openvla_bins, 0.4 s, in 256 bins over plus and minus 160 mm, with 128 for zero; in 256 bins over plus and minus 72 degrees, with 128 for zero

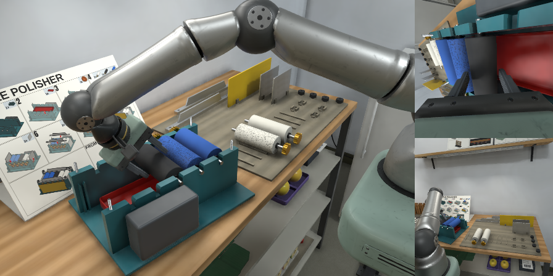R -129 54 820, 47 46 75, -60 79 -12, 62. Base. Camera 1408, 0 -86 -52

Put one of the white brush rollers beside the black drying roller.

134 86 106 132 142 142 144 128 128 128
